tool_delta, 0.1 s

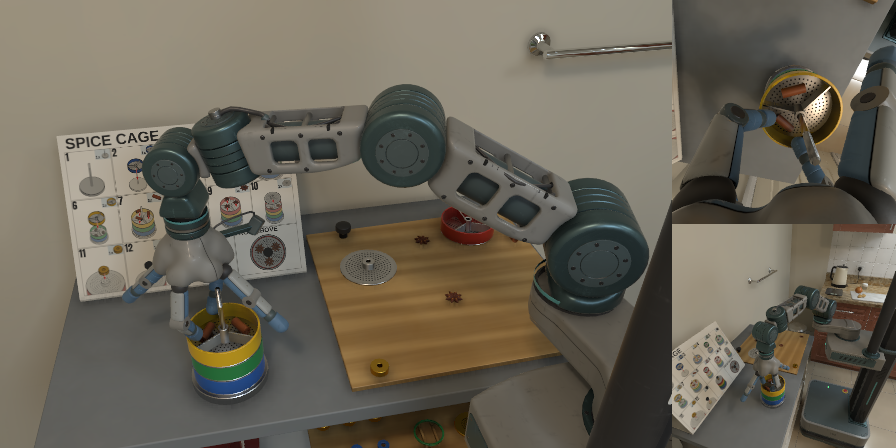R -205 628 681, 0 100 -2, -28 -2 -96, 37, tips 0 -28 158, 123 0 139, 0 28 157, -123 0 139. Base. Camera 744, -1 56 83, 100 1 0

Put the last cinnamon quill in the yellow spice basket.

R501500464500500502501t500500500i500500500m500500500r499500500
